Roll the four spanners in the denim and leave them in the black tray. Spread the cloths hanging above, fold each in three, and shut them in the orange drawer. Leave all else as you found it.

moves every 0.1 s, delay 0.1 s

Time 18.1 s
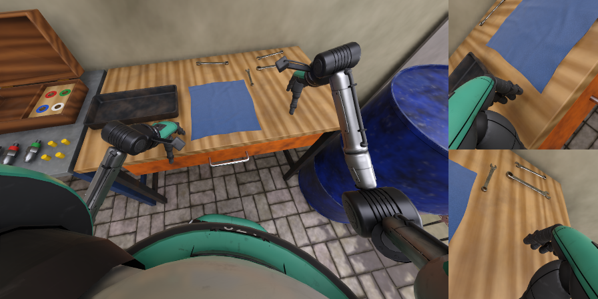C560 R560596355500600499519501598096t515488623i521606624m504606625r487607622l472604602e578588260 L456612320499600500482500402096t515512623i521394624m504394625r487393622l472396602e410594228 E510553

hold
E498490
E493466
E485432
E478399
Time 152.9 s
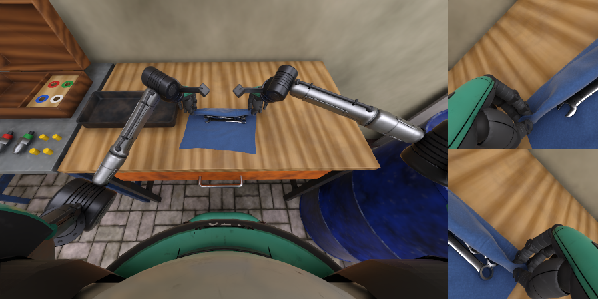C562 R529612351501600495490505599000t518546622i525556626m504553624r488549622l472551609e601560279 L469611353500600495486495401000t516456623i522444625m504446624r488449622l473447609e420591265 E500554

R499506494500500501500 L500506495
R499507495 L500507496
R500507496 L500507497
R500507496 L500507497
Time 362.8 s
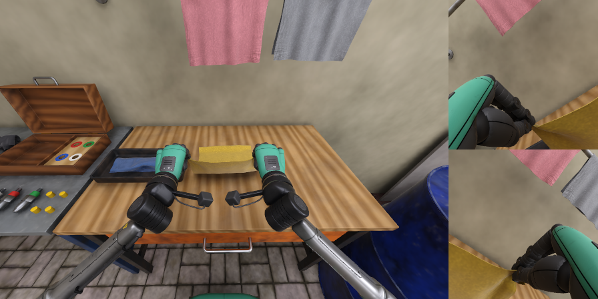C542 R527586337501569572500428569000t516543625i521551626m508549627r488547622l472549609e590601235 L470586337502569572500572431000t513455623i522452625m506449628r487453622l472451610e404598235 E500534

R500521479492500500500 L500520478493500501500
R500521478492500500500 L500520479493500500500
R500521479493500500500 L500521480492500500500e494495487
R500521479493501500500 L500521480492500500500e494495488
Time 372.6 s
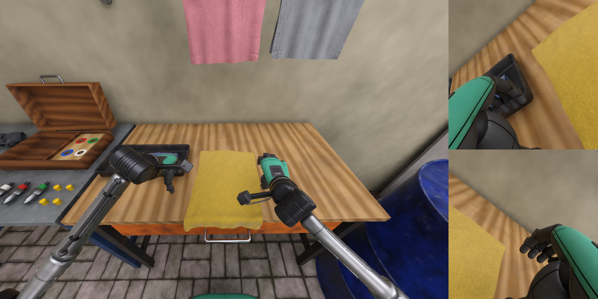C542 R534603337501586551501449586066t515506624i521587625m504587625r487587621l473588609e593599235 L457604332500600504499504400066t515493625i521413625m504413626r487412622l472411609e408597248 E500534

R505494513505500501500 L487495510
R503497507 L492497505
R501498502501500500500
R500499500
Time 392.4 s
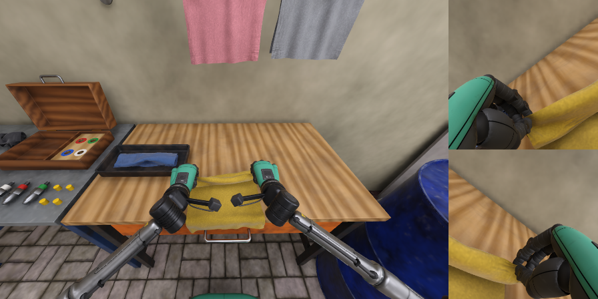C542 R531611341500587550501450587000t517550620i523559626m504556624r488553622l472555609e597595242 L473610338500587550500550413000t517453621i522441626m505445624r488448622l473446609e409600237 E500534

R501485516494500500500 L500485519494500500500
R500485517493500500500 L500486521493500500500
R500486518493500500500 L500486523493500500500
R500487519493500500500e493493525 L500487524493500500500
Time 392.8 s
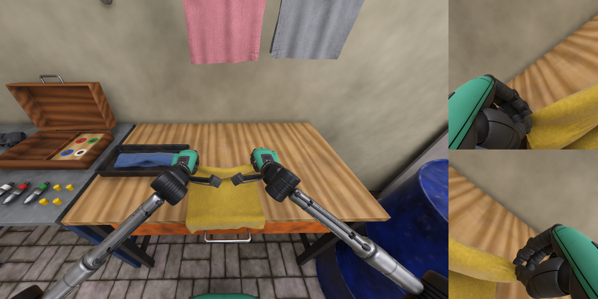C542 R531605347501591542501458591000t517550620i523559626m504556624r488553622l472555609e594593250 L473604346500591542500542409000t517453621i522441626m505445624r488448622l473446609e412599248 E500534

R500487520493500500500e492492525 L500488525493500500500
R500488521493500500500e490492524 L499489526493500500500
R500491522493500500500e488492523 L499491526493500500500
R500494522493500500500e488492522 L500494524493500500500
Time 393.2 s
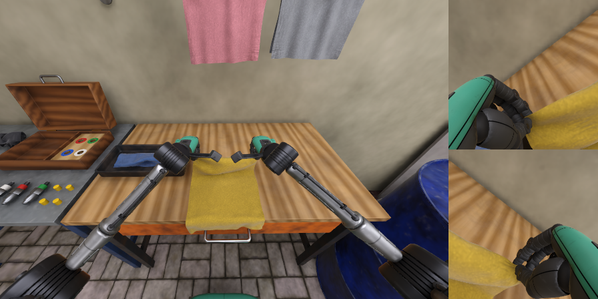C542 R531601355500595532500468595000t517550620i523560626m504556624r488553622l472555609e591591261 L473600356500595532500532405000t517453621i522441626m505445624r488448622l473446609e417597260 E500534

R500497522493500500500 L500498524493500500500
R500500522492500500500 L500501524492500500500
R500505523492501500500 L500505524492500500500
R500509524491501500500 L499509524492500500500
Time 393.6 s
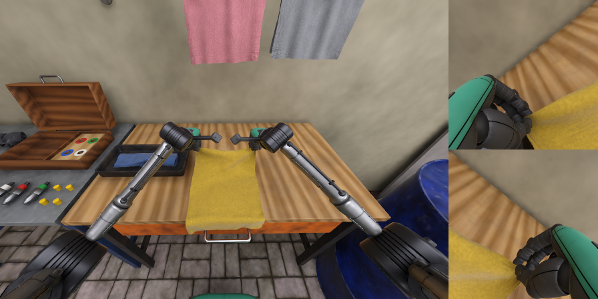C542 R531600364500598521500479598000t517550620i523560626m504556624r488553622l472555609e586587270 L474599366500598520499520402000t517453621i522441626m505445624r488448622l473446609e423592271 E500534

R500513523491500500500 L499513523491500500500
R500514523491500500500 L500515522491500500500
R500516521492500500500 L500516521492500500500
R500516519493500500500 L500516519492500500500
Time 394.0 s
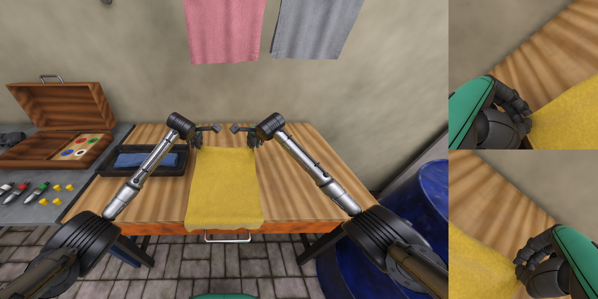C542 R531606374500600507501493600000t517551620i523560626m504556624r488553622l472555609e578583278 L474605375500600507499507400000t517453621i522441626m505445624r488448622l473446609e429587278 E500534

R501517517493500500500 L500517517493500500500
R500517516494500500500 L499517516494500500500
R501517514495500500500 L500518514495500500500
R500516512496500500500 L500517512496500500500
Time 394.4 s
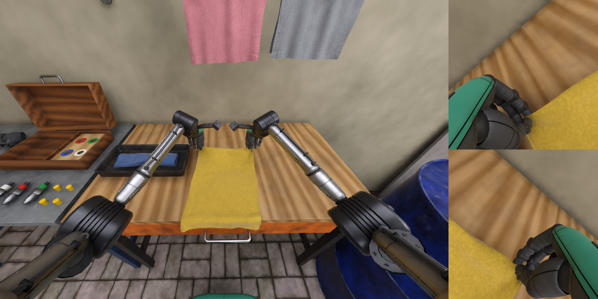C542 R531614380500600497501503600000t517551620i523560626m504556624r488553622l472555609e572580283 L473613382500600497499497400000t517453621i522441626m505445624r488448622l473446609e435582284 E500534

R500514509496500500500 L500514509497500500500
R500510506497500499500 L500510506497500500500
R501506502 L499505502
L500502500
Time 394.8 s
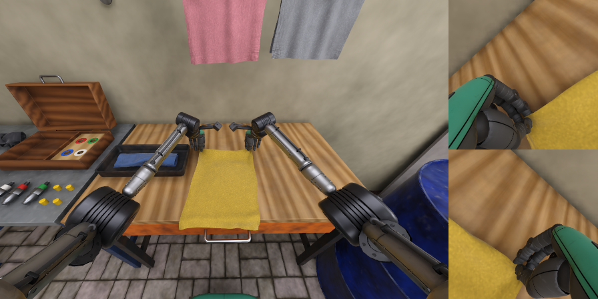C542 R531619384500600491501509600000t517551620i523560626m504556624r488553622l472555609e567577287 L474618386500600491499491400000t517453621i522441626m505445624r488448622l473446609e439579288 E500534

hold
hold
L500499500
hold
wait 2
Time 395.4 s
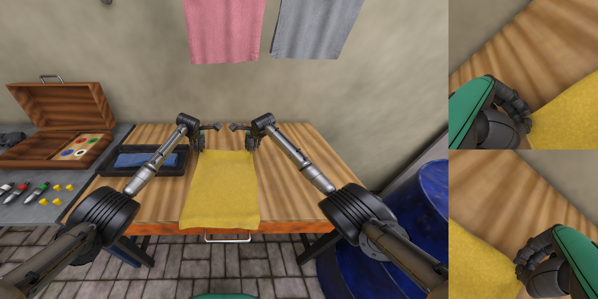C542 R531619384500600491501509600000t517551620i524560626m504556624r488553622l472555609e566577287 L474618386500600491499491400000t517453621i522441626m505445624r488448622l473446609e439578288 E500534

R500500502 L500500502
R500500505 L500500505
R500500509501500500500 L501500508501500500500
R501501511 L501501510
R501502512501501500500 L501502512501500500500
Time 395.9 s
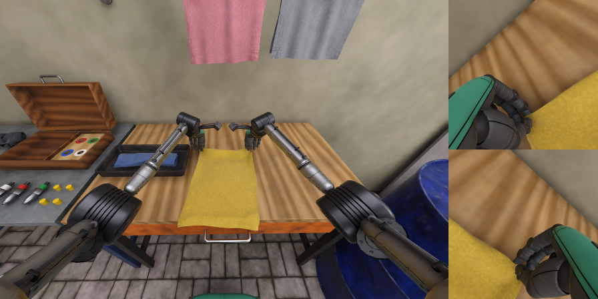C542 R531619386500600492500508600000t517551620i523560626m504556624r488553622l472555609e565575288 L474619388500600492499492400000t517453621i522441626m505445624r488448622l473446609e441577289 E500534

R501501512 L501501513501500500500
R501501512502500500500 L501501512
R501500512 L501500512502500500500
R501501511 L501500512
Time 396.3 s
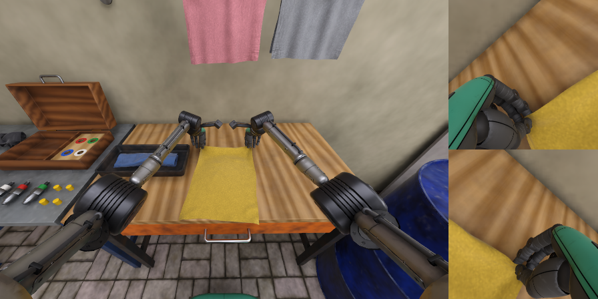C542 R532620391500600493501507600000t517551620i523560626m504556624r488553622l472555609e561572290 L474619393500600493499493400000t517453621i522441626m505445624r488448622l473446609e444572292 E500534

R501501511501501500500 L500501511
R500501509 L501501509501500500500
R501500506501500500500 L501500506
hold
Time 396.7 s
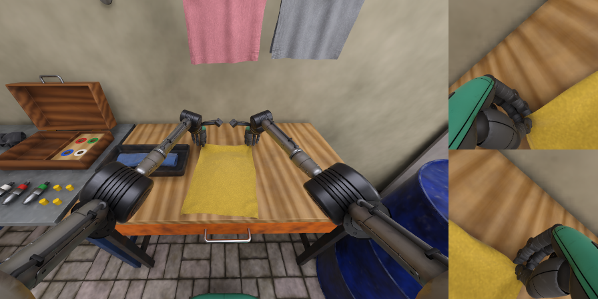C542 R532621395500600494502506600000t517551620i523560626m504556624r488553622l472555609e557567293 L475620397500600494499494400000t517453621i522441626m505445624r488448622l473446609e449566295 E500534

R501500500
R500500500 L499500500
L499500500
hold
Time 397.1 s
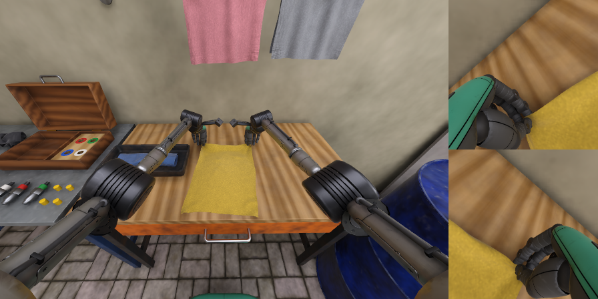C542 R532621396500600495501505600000t517551620i523560626m504556624r488553622l472555609e556566293 L475620398500600495499495400000t517453621i522441626m505445624r488448622l473446609e449565295 E500534

R500499499
R500497497501500500500 L500497497501500500500
R500495494503500500500 L500494494503500500500
R500492490504500500500 L500492490504500500500
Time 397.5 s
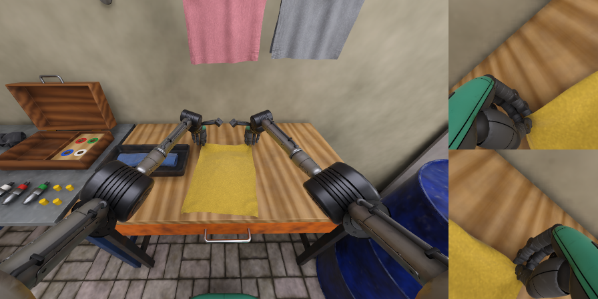C542 R532621396500600496501504600000t517551620i523560626m504556624r488553622l472555609e557567293 L475619398500600496499496400000t517453621i522441626m505445624r488448622l473446609e449566295 E500534

R499490488505500500500 L500490488505500500500
R499488486505500500500 L500488486505500500500
R499487484506500500500 L500487484506500500500
R500486483506500500500e522514487 L500486484507500500500e479518486
